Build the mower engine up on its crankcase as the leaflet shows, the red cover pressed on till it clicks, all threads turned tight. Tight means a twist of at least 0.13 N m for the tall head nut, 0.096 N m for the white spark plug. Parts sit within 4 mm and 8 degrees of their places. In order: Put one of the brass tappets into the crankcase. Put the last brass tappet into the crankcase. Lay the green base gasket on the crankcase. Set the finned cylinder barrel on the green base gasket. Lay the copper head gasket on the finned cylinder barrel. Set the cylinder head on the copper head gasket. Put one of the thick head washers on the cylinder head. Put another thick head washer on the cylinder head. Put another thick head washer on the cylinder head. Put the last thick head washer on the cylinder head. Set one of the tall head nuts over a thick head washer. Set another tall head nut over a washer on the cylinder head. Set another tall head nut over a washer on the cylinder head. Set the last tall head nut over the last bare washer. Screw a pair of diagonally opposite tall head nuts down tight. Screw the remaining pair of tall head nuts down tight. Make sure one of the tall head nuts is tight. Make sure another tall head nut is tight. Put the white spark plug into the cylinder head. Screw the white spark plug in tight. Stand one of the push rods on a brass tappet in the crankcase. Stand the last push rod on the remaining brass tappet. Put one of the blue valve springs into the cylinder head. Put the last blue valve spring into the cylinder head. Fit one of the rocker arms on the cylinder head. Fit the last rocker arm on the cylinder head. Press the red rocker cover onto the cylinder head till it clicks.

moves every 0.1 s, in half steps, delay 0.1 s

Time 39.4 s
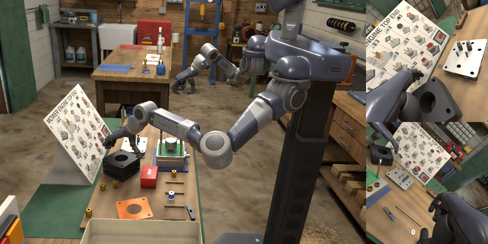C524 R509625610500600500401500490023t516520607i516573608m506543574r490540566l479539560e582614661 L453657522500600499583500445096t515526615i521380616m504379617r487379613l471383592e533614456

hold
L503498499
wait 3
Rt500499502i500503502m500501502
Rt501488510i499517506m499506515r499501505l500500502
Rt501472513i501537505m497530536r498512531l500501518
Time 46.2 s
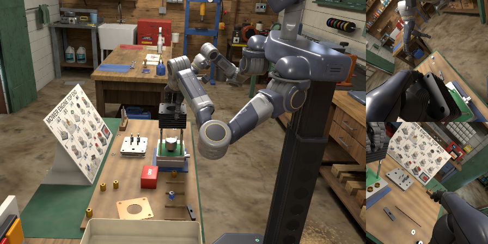C524 R509624609500600500401500490096t515474615i521620615m504621617r488621612l472616593e582614661 L501619540493600500501501400096t516508624i521389621m505390623r488390619l472395602e530604452

L503504499
L503504499499500502500t497460501i501523506r500508502
L503504499499500502500
L504504500
L504504500
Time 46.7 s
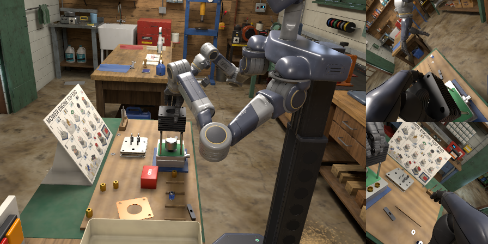C524 R509624609500600500401500490096t515474615i521620615m504621617r488621612l472616593e582614661 L501622541492600500501500400096t515508624i521388621m505390623r488389619l472395602e531606452

L503504499
hold
hold
hold
L503516499
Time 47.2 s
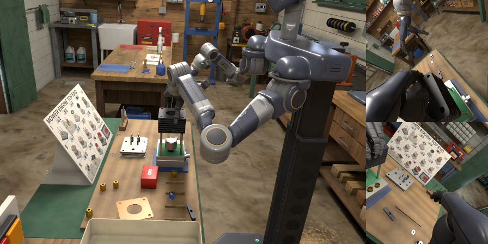C524 R509624609500600500401500490096t515474615i521620615m504621617r488621612l472616593e582614661 L501624541492600500501500400096t515508624i521388621m505389623r488389619l472395602e531607452

L503538499
L503550497e520528496
L503548499e520526496
L503550499e519528498
L503550499e521530498
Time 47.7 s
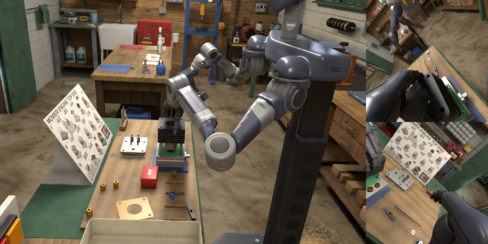C524 R509625609500600500401500490096t515474615i521620615m504621617r488621612l472616593e582614661 L501638541492600500501500400096t515508624i521388621m505389623r488389619l472395602e536615451

L503546499e520526500
L503540499e518522499
L503528499e512514499
L503512499
L503500499
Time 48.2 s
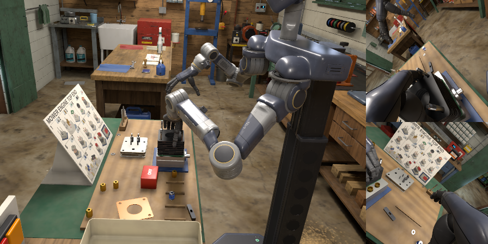C524 R509624609500600500401500490096t515474615i521620615m504621617r488621612l472616593e582614661 L501649541492600500501500400096t515508624i521388621m505389623r488389619l472395602e540620451

L503500499t498470502i500517505m499510501r500507502
Lt499490502i500506502m500503501r500502501
L503496497t500501500i500499500m500499500r500499500l500499499
Lt500501500i500498499m500498499r500498499l500498498
Lt500502500i500497498m500497497r500497498l500496497
